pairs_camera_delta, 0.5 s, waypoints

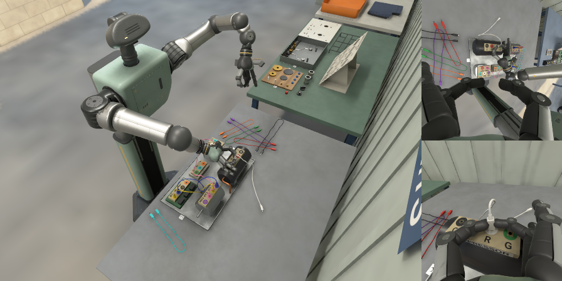R 130 96 1386, 95 32 2, -24 74 -63, 6, tips 0 -14 128, 23 78 145, 0 10 130, -23 78 145. L 159 -263 1331, -6 96 25, -54 18 -82, 22, tips 0 21 129, 23 -103 129, 0 -19 130, -23 -100 132. Base. Camera 1247, -4 -66 -75

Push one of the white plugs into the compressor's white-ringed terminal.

R: position x=+1 y=+7 z=+7 rotation rx=+0.5 ry=-0.8 rz=+0.7 grip=-6 thumb thumb_x=+0 thumb_y=+21 thumb_z=-15 index index_x=+0 index_y=-1 index_z=-1 middle middle_x=+0 middle_y=-33 middle_z=-30 ring ring_x=+0 ring_y=+0 ring_z=+0 | L: position x=+1 y=+0 z=+0 rotation rx=+0.1 ry=+0.0 rz=+0.0 grip=+1 thumb thumb_x=+0 thumb_y=+0 thumb_z=+0 index index_x=+0 index_y=+1 index_z=+0 middle middle_x=+0 middle_y=+0 middle_z=+0 ring ring_x=+0 ring_y=-4 ring_z=-4 | base forward=+0 left=+0 turn_left=+0.0
